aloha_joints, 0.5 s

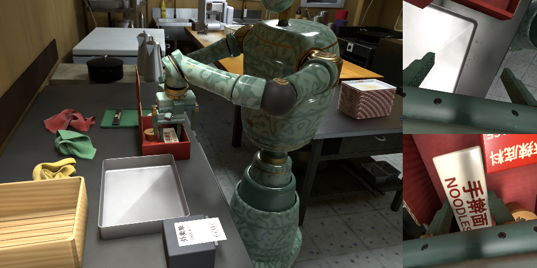R joints 70 24 -79 93 101 -110 21, 460 -72 32, 0 0 -100, 99 -14 0, 56. L joints 95 34 -83 90 129 -110 -2, 515 159 194, -1 -14 -99, -100 6 0, 110. Torso joints 336. Base. Camera 788 1012 637, -35 -82 -46, -93 37 4
[1.656, 0.599, -1.447, 1.567, 2.249, -1.919, -0.042, 1.00, 1.217, 0.411, -1.381, 1.630, 1.767, -1.916, 0.367, 0.51, 0.336, 0.000, 0.000, 0.000]

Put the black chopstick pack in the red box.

[1.655, 0.598, -1.447, 1.567, 2.248, -1.919, -0.043, 1.00, 1.210, 0.410, -1.382, 1.626, 1.756, -1.910, 0.362, 0.64, 0.336, 0.000, 0.000, 0.000]
